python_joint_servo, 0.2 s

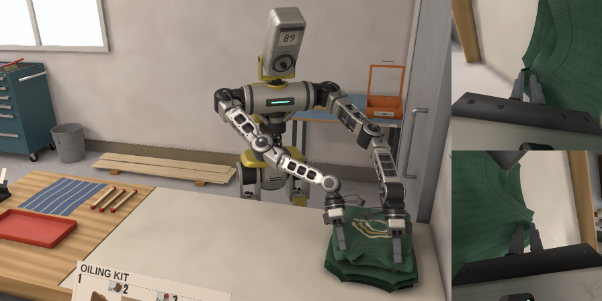R joints 64 -19 -74 28 -157 54 173, 638 88 901, 63 2 -77, 72 -39 58, 12. L joints 70 19 -84 30 -100 37 -103, 716 234 895, 58 -12 -81, -72 38 -58, 12. Torso joints 489. Base. Camera 1659 -383 1729, -91 9 -40, 11 99 -4
right.servo_j([1.116, -0.327, -1.287, 0.491, -2.733, 0.945, 3.016])
right.gripper.move(0.012)
left.servo_j([1.225, 0.325, -1.462, 0.532, -1.742, 0.653, -1.792])
left.gripper.move(0.012)
torso.move(0.489)
base.move(0.000, 0.000, 0.000)

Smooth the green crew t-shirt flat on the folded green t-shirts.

right.servo_j([1.115, -0.333, -1.288, 0.476, -2.733, 0.937, 3.014])
left.servo_j([1.218, 0.314, -1.456, 0.509, -1.734, 0.646, -1.810])
